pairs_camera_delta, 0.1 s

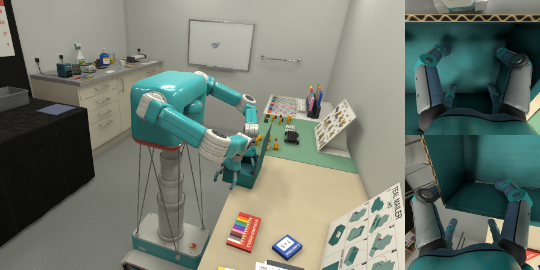R 112 214 1229, -31 86 40, 37 50 -78, 100, tips 0 -57 123, 57 0 123, 0 57 123, -56 0 123. L 238 171 1390, -5 91 41, -37 -40 84, 98, tips 0 54 123, 56 0 123, 0 -57 123, -56 0 123. Base. Camera 1511, 5 -91 -41

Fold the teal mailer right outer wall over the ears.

R: position x=+3 y=-3 z=+3 rotation rx=-0.5 ry=+0.9 rz=+0.6 grip=-1 thumb thumb_x=+0 thumb_y=+1 thumb_z=+1 index index_x=-22 index_y=+0 index_z=+0 middle middle_x=+0 middle_y=+0 middle_z=+0 ring ring_x=+0 ring_y=+0 ring_z=+0 | L: position x=+1 y=+10 z=+13 rotation rx=+0.8 ry=+0.0 rz=-0.1 grip=+2 thumb thumb_x=+0 thumb_y=+3 thumb_z=+0 index index_x=-9 index_y=+0 index_z=+2 middle middle_x=+0 middle_y=+0 middle_z=+1 ring ring_x=-1 ring_y=+0 ring_z=+1
